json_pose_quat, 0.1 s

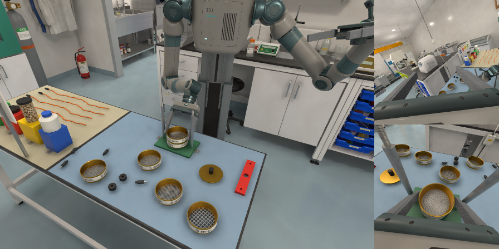R 474 -151 68, 72 -19 -67, -26 -97 0, 114. L 493 361 557, 51 -86 -7, -84 -48 -27, 128. Base. Camera 1293 21 712, -81 -12 -57, -16 99 2
{"right": {"position": [0.474, -0.151, 0.068], "rotation": [0.052, 0.907, -0.118, 0.402], "gripper": 0.114}, "left": {"position": [0.493, 0.361, 0.557], "rotation": [0.252, 0.583, -0.445, 0.632], "gripper": 0.128}, "base": [0.000, 0.000, 0.000]}

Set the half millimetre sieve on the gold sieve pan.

{"right": {"position": [0.474, -0.151, 0.067]}, "left": {"position": [0.494, 0.361, 0.557], "rotation": [0.251, 0.583, -0.446, 0.631]}, "base": [0.000, 0.000, 0.001]}
